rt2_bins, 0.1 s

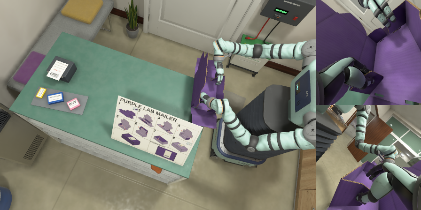R 484 -67 950, -8 35 -93, -20 91 36, 50, tips 12 7 104, 18 70 105, 3 70 105. L 562 83 920, 18 -1 -98, -69 71 -13, 0, tips 13 -36 103, 18 -44 105, 4 -45 104. Base. Camera 771 665 2101, 2 -38 -92, -97 -23 8

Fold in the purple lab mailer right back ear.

0 124 133 127 128 128 132 105 128 128 128 128 128 128 128 128 128 128 128 128 128 128 128 255 128 128 128 128 128 128 128 128 128 128 128 128
